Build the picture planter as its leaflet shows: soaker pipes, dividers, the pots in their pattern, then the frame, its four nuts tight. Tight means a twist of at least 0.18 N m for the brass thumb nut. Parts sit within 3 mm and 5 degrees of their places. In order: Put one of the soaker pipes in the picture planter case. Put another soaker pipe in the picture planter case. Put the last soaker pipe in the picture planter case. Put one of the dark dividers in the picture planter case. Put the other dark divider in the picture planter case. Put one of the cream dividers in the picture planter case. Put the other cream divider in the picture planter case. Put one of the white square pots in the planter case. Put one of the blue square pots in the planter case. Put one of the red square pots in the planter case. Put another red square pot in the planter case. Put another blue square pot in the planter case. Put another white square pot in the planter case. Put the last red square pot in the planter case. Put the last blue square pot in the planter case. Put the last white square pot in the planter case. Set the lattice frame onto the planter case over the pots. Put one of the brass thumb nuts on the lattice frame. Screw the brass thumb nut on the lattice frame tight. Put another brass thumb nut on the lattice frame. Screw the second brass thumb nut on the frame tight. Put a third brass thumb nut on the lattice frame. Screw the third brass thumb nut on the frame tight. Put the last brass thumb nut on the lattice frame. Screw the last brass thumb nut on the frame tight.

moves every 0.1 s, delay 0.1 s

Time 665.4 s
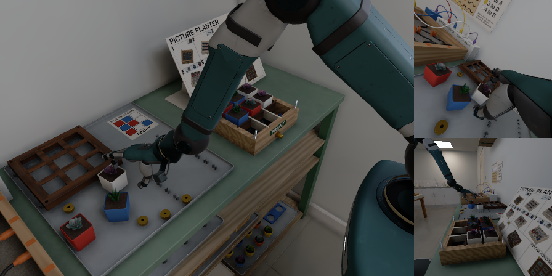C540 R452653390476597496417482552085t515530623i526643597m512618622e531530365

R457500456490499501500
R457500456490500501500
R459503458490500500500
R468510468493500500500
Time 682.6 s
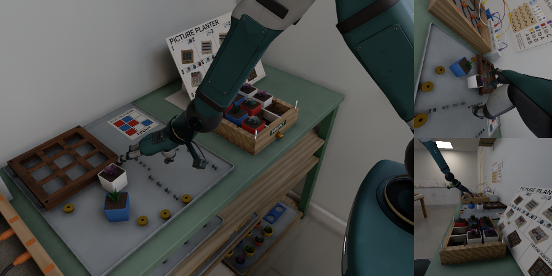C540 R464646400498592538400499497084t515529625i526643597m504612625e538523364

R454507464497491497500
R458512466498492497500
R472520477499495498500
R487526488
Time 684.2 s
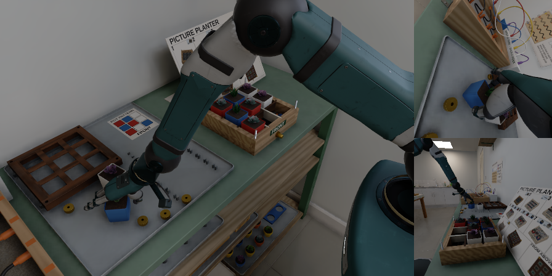C540 R449667387498594535401503487085t515528625i526643597m504612625e522540362

hold
hold
Rm500499500
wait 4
Rt500496500m500494501
Rt500508499
Rm500494501
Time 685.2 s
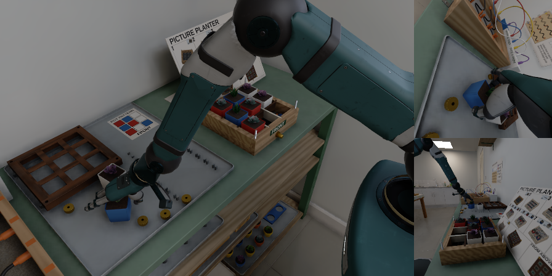C540 R449667386498594535401503487085t515526625i526643597m504609625e522540362

Rt499508499m500496500
Rt500508499
Rt501508498
Rt501508498m500498500
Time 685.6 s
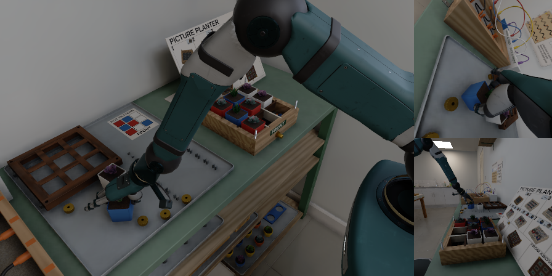C540 R449667386498594535401503487074t515535624i526643597m504605625e522540362

Rt501509497m500496500
Rt501508497m501494501
Rm501494501
Rm501494501
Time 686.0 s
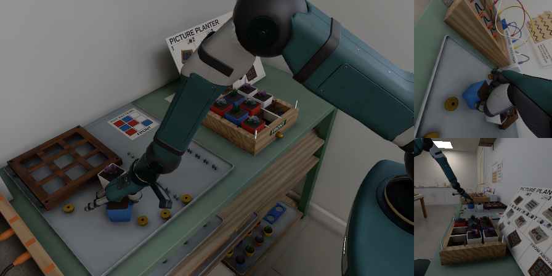C540 R449667387498594535401503487071t516539623i526643597m504607625e522540362

Rm501494501
R500499500500499500500
R500500501503496500500
R500501501507492500500
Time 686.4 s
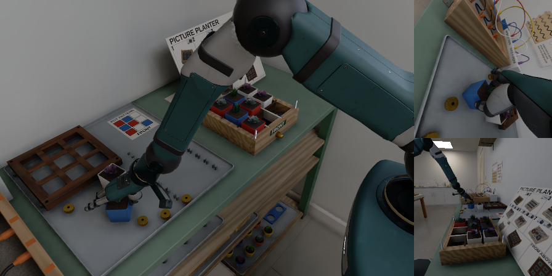C540 R449667387498594535401503486070t517540623i526643597m505607625e522540362

R501502501511488500500
R501502501514485501500
R501503502516484502500
R502503502516485503500
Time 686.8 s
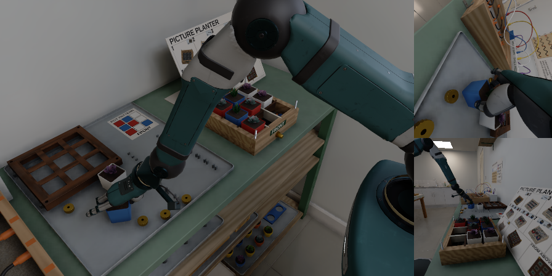C540 R449667388489586549405506469070t517540623i526643597m504607625e521541361

R502502502513488503500
R501502501510491502500
R501502501506495501500
R500499501
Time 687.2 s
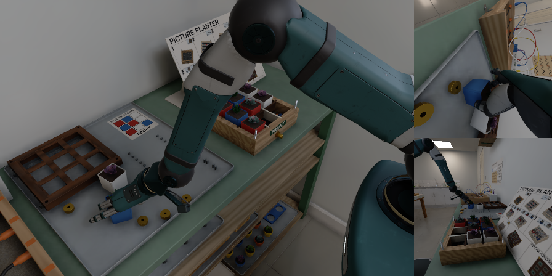C540 R449667388477576561411509455070t517540622i526643597m504607625e520542361

R500487501497503499500
R500472500493505498500
R500456500494505498500
R501447501
